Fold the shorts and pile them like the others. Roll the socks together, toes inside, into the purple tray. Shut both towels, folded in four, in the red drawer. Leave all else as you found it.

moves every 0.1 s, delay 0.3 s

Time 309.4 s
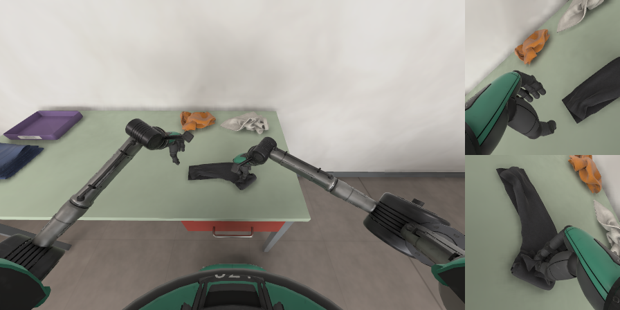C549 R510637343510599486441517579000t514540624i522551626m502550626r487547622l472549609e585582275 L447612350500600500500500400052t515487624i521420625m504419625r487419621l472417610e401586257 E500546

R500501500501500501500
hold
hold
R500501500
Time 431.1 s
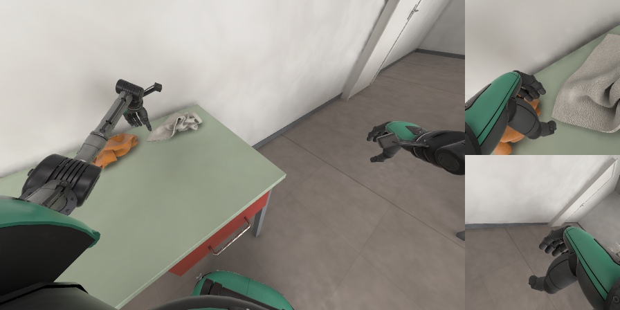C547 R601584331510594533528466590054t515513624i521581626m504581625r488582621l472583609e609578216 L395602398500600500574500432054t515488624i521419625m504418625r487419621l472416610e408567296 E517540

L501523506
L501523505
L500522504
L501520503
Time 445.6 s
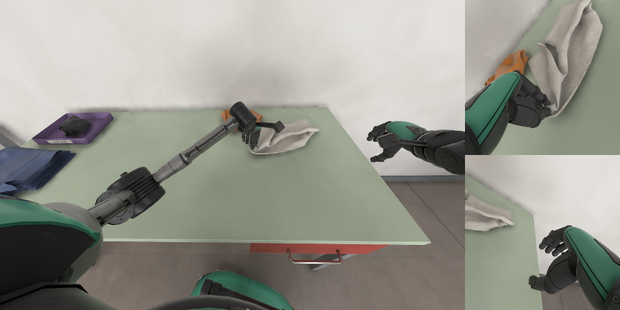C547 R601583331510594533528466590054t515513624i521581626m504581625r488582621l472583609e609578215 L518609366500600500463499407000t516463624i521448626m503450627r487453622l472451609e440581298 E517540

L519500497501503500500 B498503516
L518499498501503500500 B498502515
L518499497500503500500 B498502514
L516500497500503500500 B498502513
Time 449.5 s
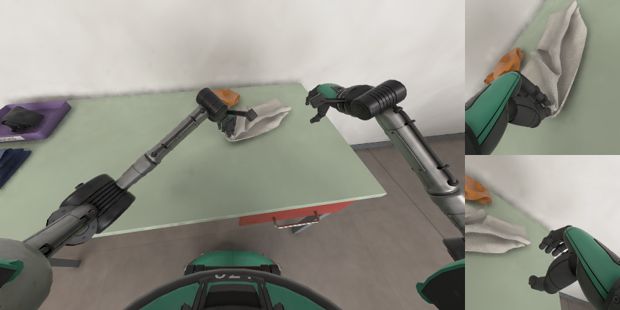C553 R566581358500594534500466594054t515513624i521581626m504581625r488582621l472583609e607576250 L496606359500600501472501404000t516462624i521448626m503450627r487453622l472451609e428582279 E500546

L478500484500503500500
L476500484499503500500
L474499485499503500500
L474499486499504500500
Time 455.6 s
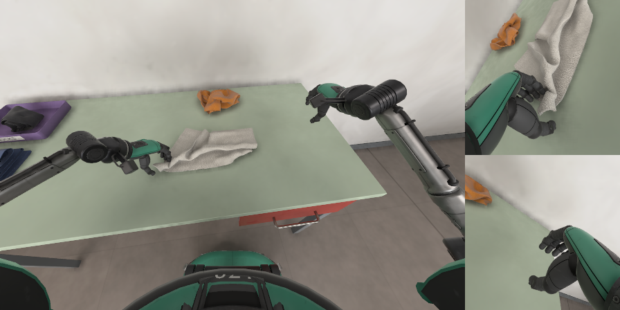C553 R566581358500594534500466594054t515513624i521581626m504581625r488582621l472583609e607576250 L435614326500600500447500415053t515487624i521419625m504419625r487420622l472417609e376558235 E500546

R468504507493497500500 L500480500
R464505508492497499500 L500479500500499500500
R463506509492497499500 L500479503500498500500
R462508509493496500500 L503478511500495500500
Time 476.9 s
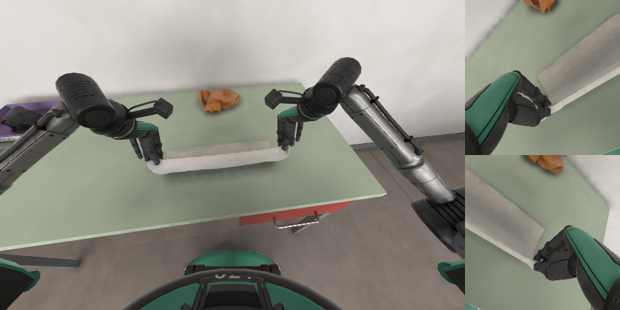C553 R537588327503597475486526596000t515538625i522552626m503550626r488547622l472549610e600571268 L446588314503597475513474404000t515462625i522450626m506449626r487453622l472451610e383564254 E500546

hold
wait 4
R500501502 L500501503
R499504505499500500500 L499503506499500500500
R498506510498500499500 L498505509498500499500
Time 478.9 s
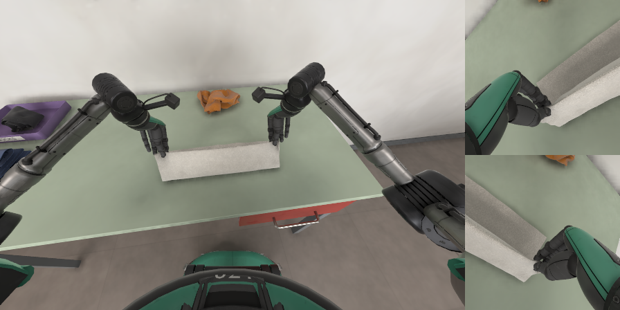C553 R535598341505593463487537592000t515538625i522552626m503550626r488547622l472549610e591572276 L443597328505593464513463408000t515462625i522450626m506449626r487453622l472451610e390568261 E500546

R498511513498500499500 L498512513498500499500
R498512513498500499500 L498512512498500500500
R499512513498500500500 L498511511498500500500
R498511513 L498511511
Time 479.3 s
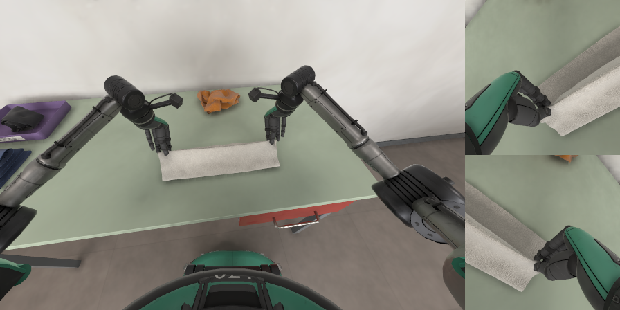C553 R534602345505592461487540591000t515538625i522552626m503550626r488547622l472549610e587572279 L443602333505592460513460409000t515462625i522450626m506449626r487453622l472451610e393570264 E500546

R498511512 L498511511
R498511512 L498511510
R499511512 L499511510
R499511510 L499511509
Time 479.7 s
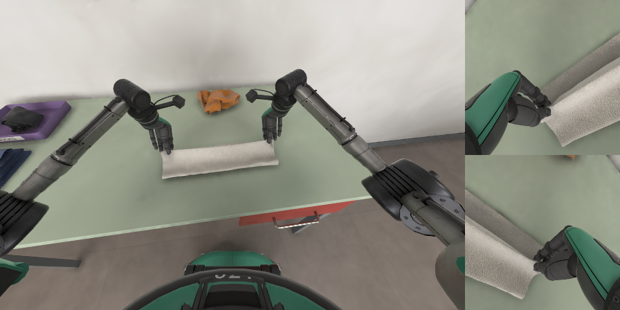C553 R533608352506590458487543590000t515538625i522552626m503550626r488547622l472549610e582571282 L442607338506590458512457410000t515462625i522450626m506449626r487453622l472451610e396571267 E500546

R499510508 L499510507
R499508505 L499508505
R499506503 L499506503
R500504502 L500504501
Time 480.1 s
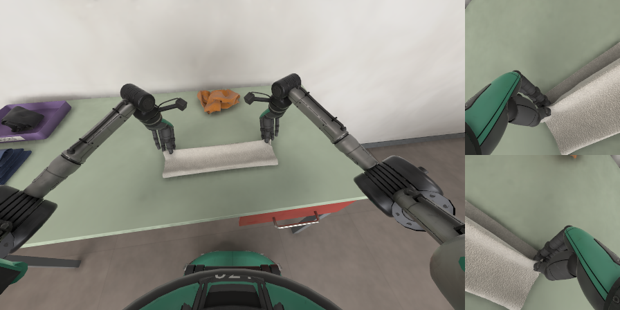C553 R532613356506590458487543590000t515538625i522552626m503550626r488547622l472549610e579571284 L441612342506590458512457410000t515462625i522450626m506449626r487453622l472451610e398572269 E500546

L500502500
L500500500
hold
hold
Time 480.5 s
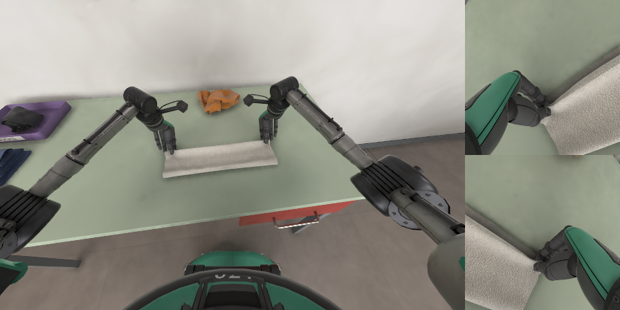C553 R532615358506591458487542590000t515538625i522552626m503550626r488547622l472549610e577571284 L441614344506591458513457410000t515462625i522450626m506449626r487453622l472451610e399573269 E500546

hold
R501500499
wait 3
R500501501t505542477i496476488m502489493r500503500l500502500 L500500501t506459477i497523488m499510494r500498500l500498500
R500501502t502520490i499496497m501502497r499512501l498510501 L499500503t503480490i499506496m498498497r499489501l498491501
R500500503t500493498i499513500m501514499r499523502l499521501 L499500503t501506499i500486500m498488499r499477502l499480501
R500499504t499483500i499518500m501518501r500518500l500522500 L500499503t500517500i499480500m498485500r499475501l500479500
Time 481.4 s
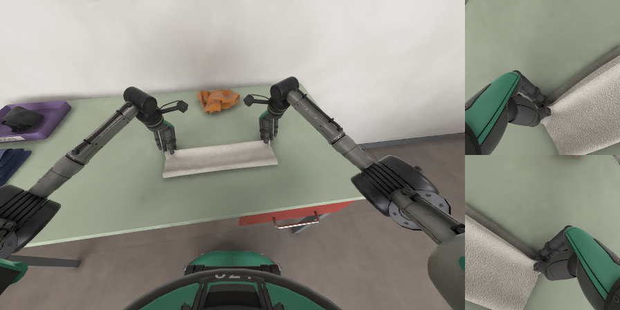C553 R532615357506591458487542590000t515538625i522552626m503550626r488547622l472549610e578571284 L441614344506591458513458410000t515462625i522450626m506449626r487453622l472451610e399573269 E500546

R499499503t499479500i498518498m502518500r501508498l502514499 L500499503t501520501i499480499m499481501r501486499
R499499503t500487501i499510499m502511500r501506499l502507499 L500499503t500513501i499489500m500489501r501496498l502493499
R499499503t500497500i500503500m501504500r500505500 L499499502t500504500i500498500m500496500l501497499
R499498503 L500499502
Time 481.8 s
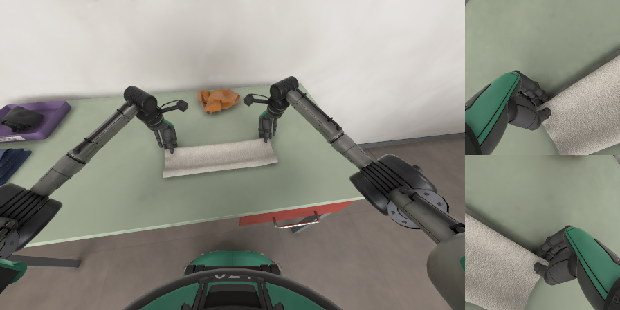C553 R532615359506591458487542590015t515533624i521563626m503563625r487566623l471568611e577571285 L441614345506591458512458410014t515467624i521437626m504438625r486432624l471433611e400573270 E500546

R499497502 L500498503t500499500
R500497502i500499500m500499500 L500498503
R500498502 L499497503
R500498503 L500497502
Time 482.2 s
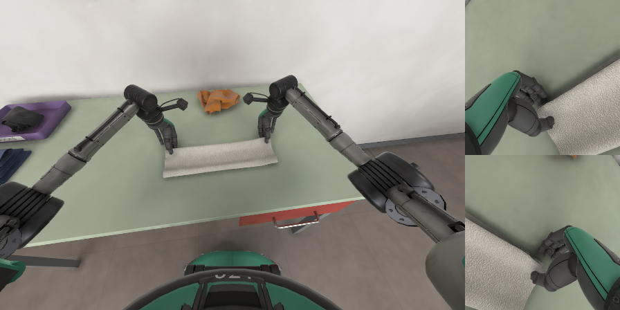C553 R532615360506591458487542590037t515521624i521573626m504573625r487572622l473575610e576570286 L441614346506591458513457410037t515479624i521427626m504428625r487428622l472426609e400572270 E500546

R500497503 L500497502
R500497502 L500497502
hold
R500498500
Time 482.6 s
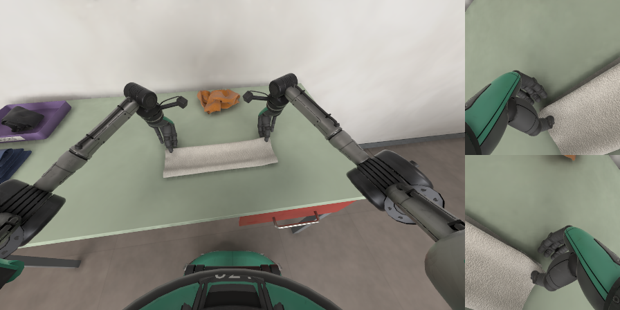C553 R532614361506591458487542590035t515521624i521572626m504572625r487572622l473575610e575570286 L441613347506591458513458410036t515479624i521428626m504428625r487428622l472425609e401572271 E500546

hold
R500499500
R500499501 L500499500
R499494503 L499493503
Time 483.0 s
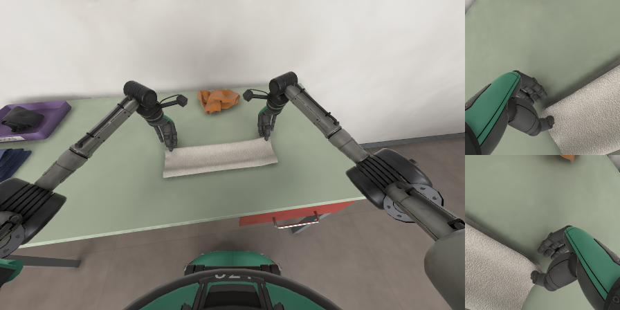C553 R532614361506591458487542590035t515521624i521572626m504572625r487572622l473575610e575569287 L441612348506591458512458410036t515479624i521428626m504428625r487428622l472425609e401572272 E500546

R499487505 L499487506501501500500
R499480505503498501500 L499480505503503500500
R501475502506494501500 L499475502506506500500
R504472497509490502500 L497472497509509500500
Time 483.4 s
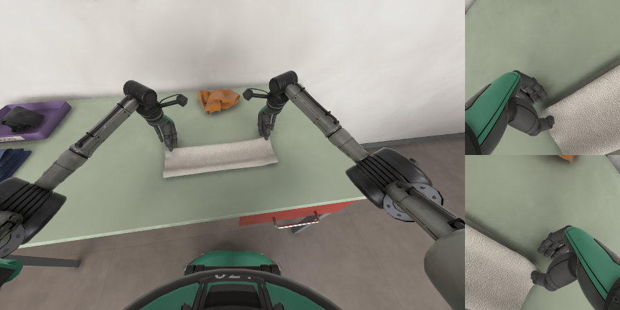C553 R532613362506591458487542590035t515521624i521572626m504572625r487572622l473575610e574569287 L441611348506591458513458410036t515479624i521428626m504428625r487428622l472425609e401571272 E500546

R507472493511488503500 L495472492512511500500
R510475489511489504500 L493475487512512500500
R511479487510490503500 L493478485511511500500
R510485487508492502500e524501486 L494484485508508500500
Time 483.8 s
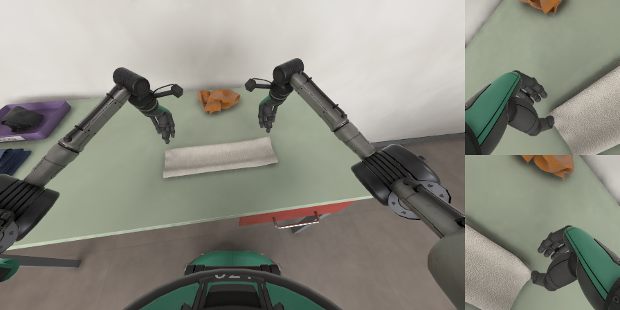C553 R532604364507593464482537591035t515521624i521572626m504572625r487572622l473575610e578567287 L440603350503593463507463407036t515479624i521428626m504428625r487428622l472425609e398569272 E500546

R507489489505494502500 L496489488505506499500
R504495494502497501500 L498495493502503499500
L499498498
R500500500
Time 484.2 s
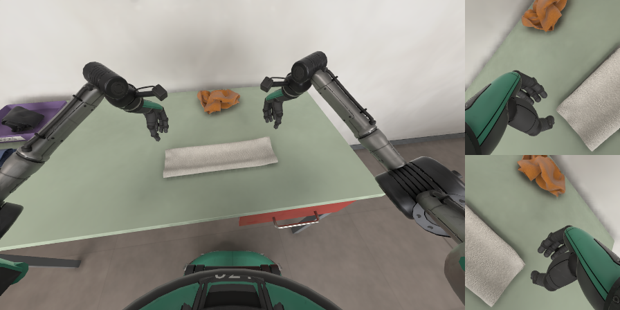C553 R536594359507598482465520591035t515521624i521572626m504572625r487572622l473575610e588568281 L437593345498598481491481402036t515479624i521428626m504428625r487428622l472425609e389566263 E500546

hold
B500501501
B500505510
B500513526
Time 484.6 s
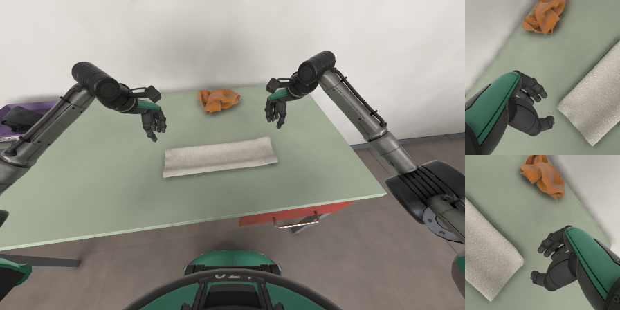C553 R537593358507598484462518591035t515521624i521572626m504572625r487572622l473575610e591568279 L436592343498598483488483402036t515479624i521428626m504428625r487428622l472425609e388565261 E500546

B499521543
B498528556
B498532564
B498533565
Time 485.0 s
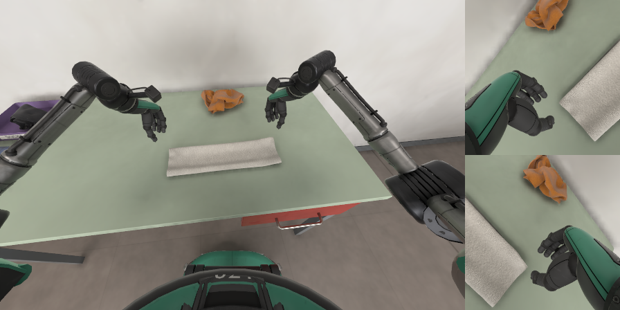C553 R537593358506598484462517591035t515521624i521572626m504572625r487572622l473575610e589568279 L436591343497598483488482402036t515479624i521428626m504428625r487428622l472425609e386565261 E500546

B498530560
B499524550
B500516534
B500508516
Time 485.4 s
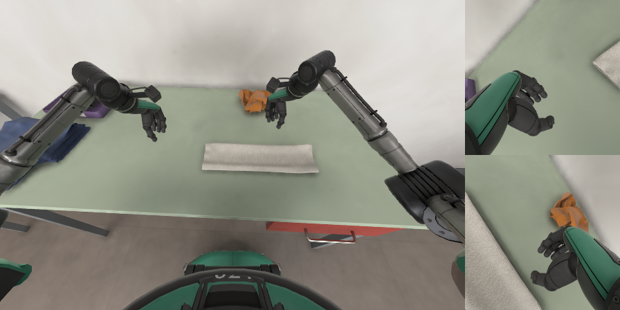C553 R537593358507598484462518591035t515521624i521572626m504572625r487572622l473575610e591568279 L437592343498598482488482402036t515479624i521428626m504428625r487428622l472425609e388565261 E500546

hold
hold
hold
hold
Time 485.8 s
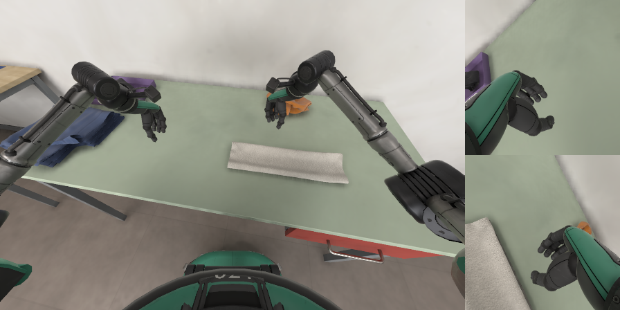C553 R538593358508598484462518591035t515521624i521572626m504572625r487573622l473575610e592568279 L437592343499598483488483402036t515479624i521428626m504428625r487428622l472425609e388565261 E500546

hold
hold
hold
R496500498500497500500t500497500i500503500m500503500r500503500l500503500 L499498500501500500500
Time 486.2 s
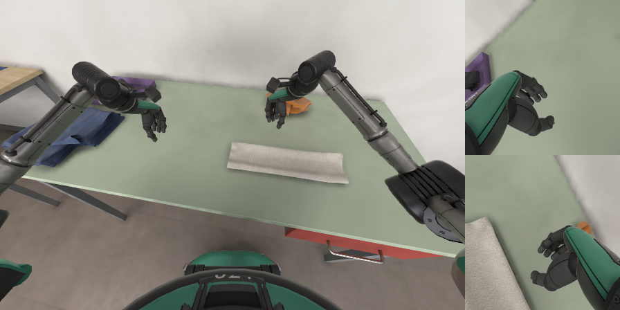C553 R537593358507598484462518591035t515521624i521572626m504572625r487573622l473575610e591568279 L436592343498598483488482402036t515479624i521428626m504428625r487428622l472425609e388565261 E500546

R490500495500494500500t500494500i500506500m500506500r500506500l500506500 L497497501502500500500
R484500492501490501500t500495500 L495496502504499500500
R481501490501487501500 L495495504505499499500
R478502489501485501500 L495493505505499499500
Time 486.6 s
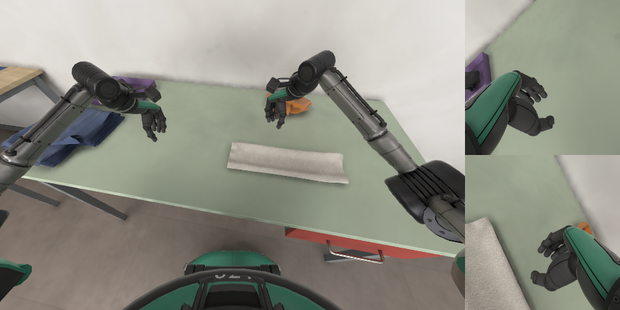C553 R537593358507598484461518590037t515521624i521573626m504573625r487573622l473575610e590568279 L436591343498599483488483402036t515479624i521428626m504428625r487428622l472425609e387565261 E500546

R478503488501484501500 L495493505505499500500
R478505488501484501500 L496494505506499500500
R478505489501484501500 L496495506506499500500
R478505489501484501500 L497495506506499499500
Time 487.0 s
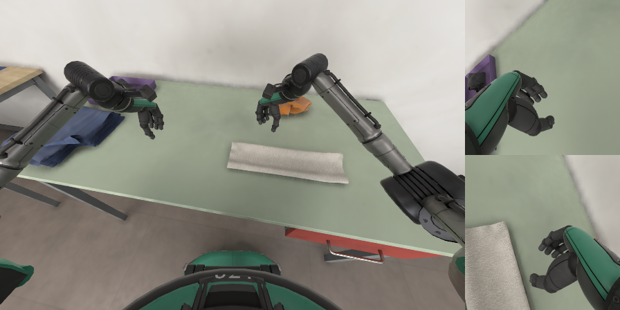C553 R531593355509599486448516584046t515516624i521578626m504578625r487578622l473580610e589569279 L435590344499599488489488401036t515479624i521428626m504428625r487428622l472425609e386565259 E500546

R479505489501484501500 L497495506505499499500
R480506489500484501500 L498496507505499500500
R481507490500484501500 L499496508506499500500
R481509491500484501500 L500496508506500499500
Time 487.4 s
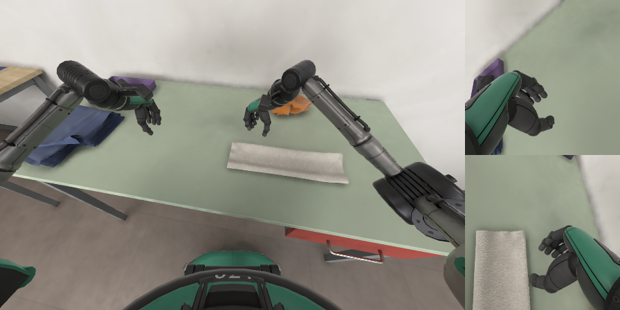C553 R520595350511599491428514568047t515516624i521578626m504578625r487578622l473580610e587571280 L433587347500600497490497400036t515479624i521428626m504428625r487428622l472425609e385564257 E500546

R481511490500484501500 L499496508506500499500
R482512490500484501500 L499496509506500500500
R483513490500484501500 L500496510506500500500
R485513492500486500500 L501497510505500499500
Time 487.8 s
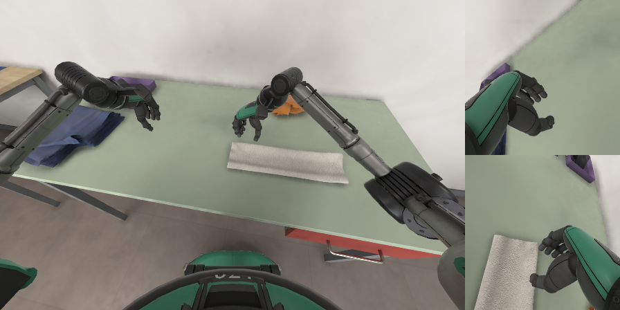C553 R512599345512599493414513549047t515516624i521578626m504578625r487578622l473580610e583572281 L432586351500600505491505401036t515479624i521428626m504428625r487428622l472425609e384564256 E500546

R487511493500487500500 L501498509505500499500
R490509495501490500500 L501498507504500500500
R493507496501493501500 L501499504503500500500
R496503498 L500499502
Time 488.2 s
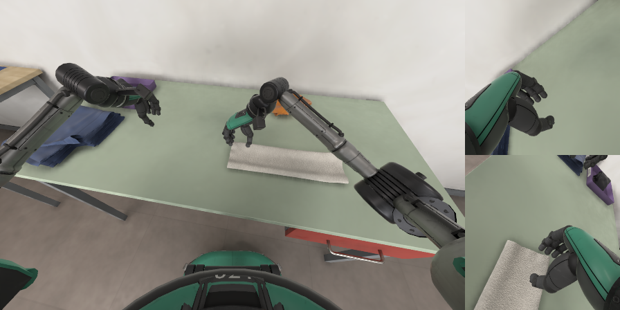C553 R504604342512599496405513528047t515516624i521578626m504578625r487578622l473580610e579574282 L432584355501599513491513401036t515479624i521428626m504428625r487428622l472425609e385565257 E500546

R499501499
R500500500500500500500
L500500500
hold
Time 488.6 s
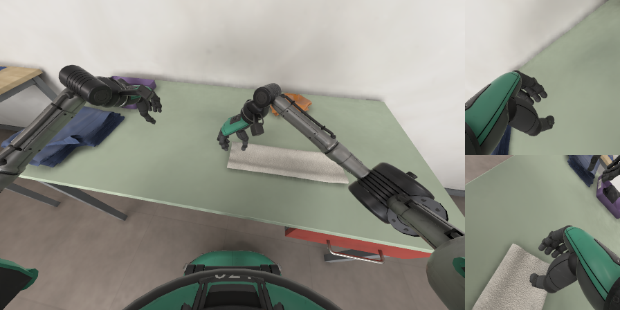C553 R501607340512599498402512517047t515516624i521578626m504578625r487578622l473580610e577575282 L433584358501598517491517402036t515479624i521428626m504428625r487428622l472425609e385566257 E500546

hold
R500503500
R498508501
R497514501
R497517501
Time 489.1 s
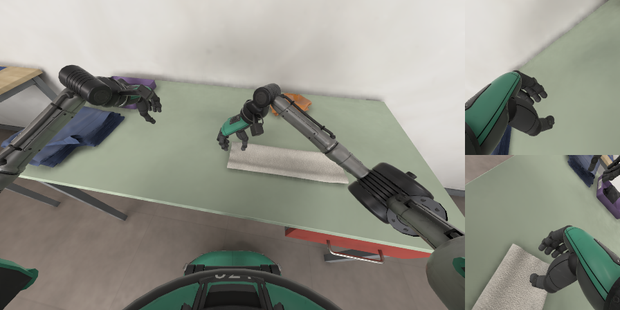C553 R501607340512599498402512517047t515516624i521578626m504578625r487578622l473580610e577575282 L432584358501598517491517402036t515479624i521428626m504428625r487428622l472425609e385566257 E500546

R498517501
R499516500
R500512500500500500500
R500509500
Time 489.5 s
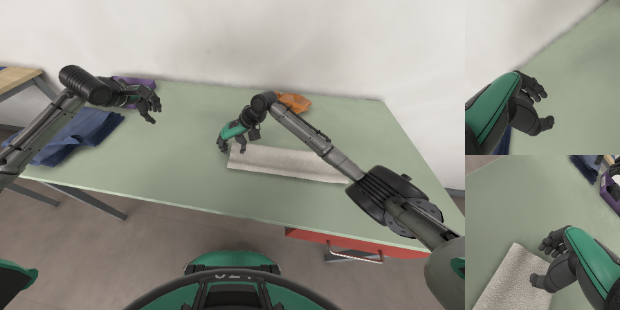C553 R500612341512599498402512518047t515516624i521578626m504578625r487578622l473580610e576576281 L432584358501598517491517402036t515479624i521428626m504428625r487428622l472425609e386566257 E500546

R500505500
hold
hold
R503504499500500500500t500504500i500497500m500497500r500497500l500499500
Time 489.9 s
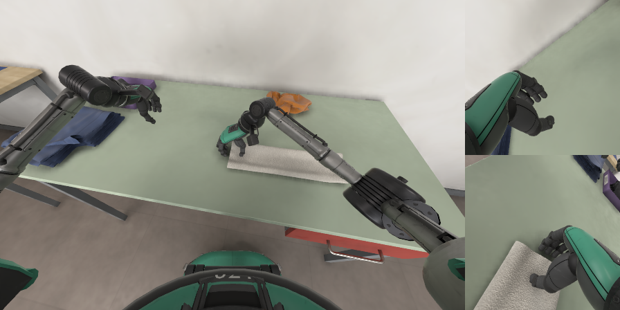C553 R500617341512599498402512517046t515516624i521577625m504578625r487578622l473580610e575578281 L432584358501598517491518402036t515479624i521428626m504428625r487428622l472425609e385566257 E500546

R504503499500500501500t500506500i500495500m500495500r500495500l500497500
R505503499t500506500i500495500m500495500r500495500
R504503499500500499500t500505500i500495500m500495500r500495500l500497500
R504503499500500498500t500504500i500495500m500495500r500495500l500497500
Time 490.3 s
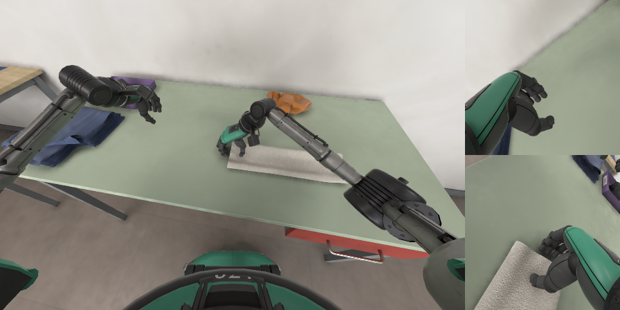C553 R500618341510599498402510517044t515517624i521577625m504576625r487577622l473580610e575578280 L432584358501598517491517402036t515479624i521428626m504428625r487428622l472425609e386566257 E500546

R504503499499500498500t500504500i500495500m500495500r500495500l500497500
R504503499499500498500t500504500i500495500m500495500r500495500l500496500
R504503500499500497500t500505500i500495500m500495500r500494500l500496500
R504503500t501505500i500495500m500495500r500494500l500496500
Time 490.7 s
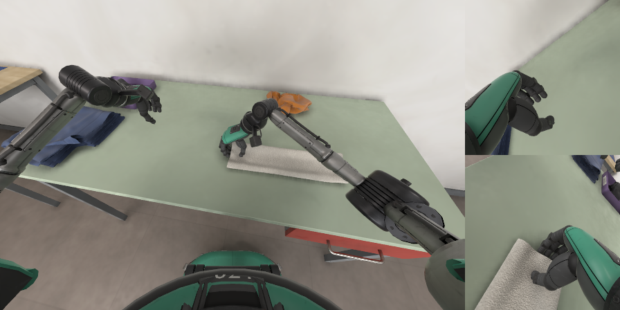C553 R501618341511599499402511517033t515522624i521571625m504569625r487570622l473576610e576578280 L432584358501598517491517402036t515479624i521428626m504428625r487428622l472425609e386566257 E500546

R504503499500500497500t501505500i500495500m500495500r500494500l500496500
R504502499500500497500t500505500i500495500m500495500r500494500l500495500
R504502499499500497500t500505500i500495500m500495500r500494500l500495500
R504502500499500497500t500505500i500495500m500495500r500494500l500494500
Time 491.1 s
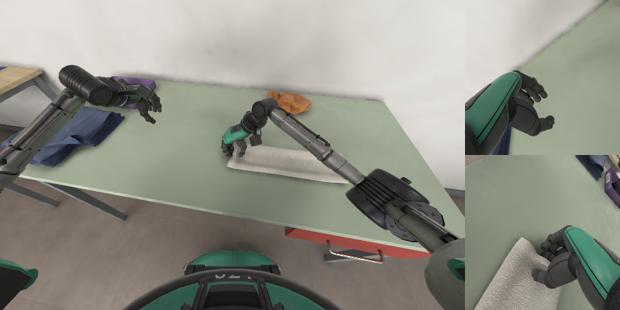C553 R502618341513599498402513517022t515527625i521565625m504563625r487563622l472571610e576577280 L432584358501598517491517402036t515479624i521428626m504428625r487428622l472425609e386566257 E500546

R504502499499500496500t500505500i500495500m500495500r500494500l500494500
R503502499499500495500t500506500i500495500m500494500r500494500l500494500
R503503499499500495500t500507500i500494500m500494500r500494499l500494500
R503503500499500494500t500503499i500493499m500493499r500494499l500494500
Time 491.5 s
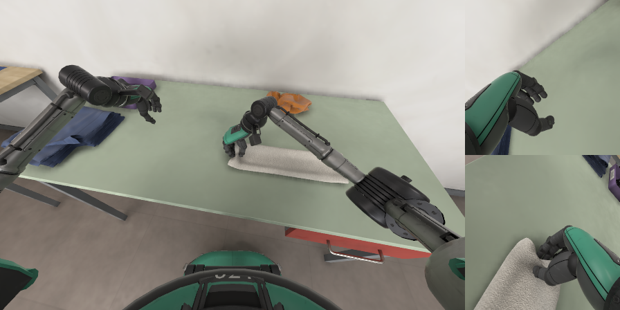C553 R503618340517599497403517517012t515531625i521559625m504558626r487556622l472565610e576577281 L432584358501598517491517402036t515479624i521428626m504428625r487428622l472425609e386566257 E500546

R504503500499500493500i500493499m500492498l500494500
R503503500499500495500t501517495i500492497m500495497l500492500
Rt504535487i499486493m501492495
Rt506548477i498478489m501489493
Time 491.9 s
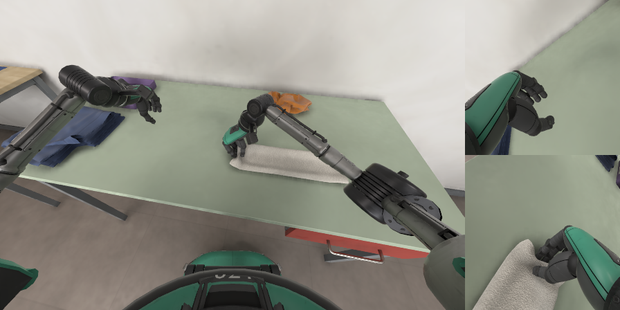C553 R504618340525597496405525517009t514530626i521555626m504553627r487549622l472556610e575575282 L432584358501598517491518402036t515479624i521428626m504428625r487428622l472425609e386566257 E500546

Rt507548473i497476487m501486492
hold
Rt507546473i498474487
hold
